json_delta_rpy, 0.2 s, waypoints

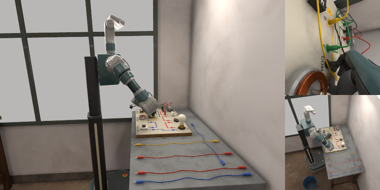R 371 -6 826, 34 -40 -85, 76 64 0, 2, tips 17 34 107, 18 59 108, 6 43 74, -10 40 66, -22 39 59. Base. Camera -76 -1246 1323, 27 94 -22, 96 -28 -2

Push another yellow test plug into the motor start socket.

{"arm": {"position": {"x": -0.6, "y": -0.9, "z": -2.2}, "rotation": {"roll": -0.3, "pitch": 0.1, "yaw": 0.0}, "grip": 0.03, "thumb": {"thumb_x": 0.5, "thumb_y": -0.1, "thumb_z": -1.0}, "index": {"index_x": -0.5, "index_y": -2.0, "index_z": -1.0}, "middle": {"middle_x": -0.1, "middle_y": 0.3, "middle_z": -0.5}, "ring": {"ring_x": -0.1, "ring_y": 0.2, "ring_z": -0.1}, "little": {"little_x": 0.4, "little_y": 0.1, "little_z": -0.3}}, "base": {"forward": 0.0, "left": -0.1, "turn_left": 0.0}}
